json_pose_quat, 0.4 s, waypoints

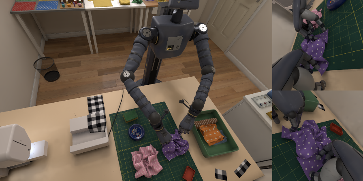R 690 -254 773, -4 6 -100, 88 47 0, 19, tips 15 23 124, 15 70 125, 6 43 74, -10 40 66, -21 39 59. L 673 -105 770, 22 4 -97, -49 87 -7, 19, tips 15 -23 124, 15 -70 126, 6 -43 74, -10 -40 66, -21 -40 59. Base. Camera 874 -573 1677, -54 23 -81, 28 96 8
{"right": {"position": [0.690, -0.254, 0.773], "rotation": [0.032, -0.513, -0.858, -0.017], "gripper": 0.019, "thumb": [0.015, 0.023, 0.124], "index": [0.015, 0.070, 0.125], "middle": [0.006, 0.043, 0.074], "ring": [-0.010, 0.040, 0.066], "little": [-0.021, 0.039, 0.059]}, "left": {"position": [0.673, -0.105, 0.770], "rotation": [0.114, -0.257, 0.960, -0.007], "gripper": 0.019, "thumb": [0.015, -0.023, 0.124], "index": [0.015, -0.070, 0.126], "middle": [0.006, -0.043, 0.074], "ring": [-0.010, -0.040, 0.066], "little": [-0.021, -0.040, 0.059]}, "base": [0.000, 0.000, 0.000]}

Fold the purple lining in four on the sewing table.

{"right": {"position": [0.689, -0.254, 0.770], "rotation": [0.031, -0.513, -0.858, -0.017], "index": [0.015, 0.069, 0.125], "ring": [-0.010, 0.040, 0.065], "little": [-0.022, 0.039, 0.060]}, "left": {"position": [0.673, -0.105, 0.769], "rotation": [0.114, -0.257, 0.960, -0.008], "thumb": [0.015, -0.022, 0.124], "index": [0.015, -0.070, 0.125], "middle": [0.006, -0.044, 0.074], "little": [-0.021, -0.039, 0.059]}}
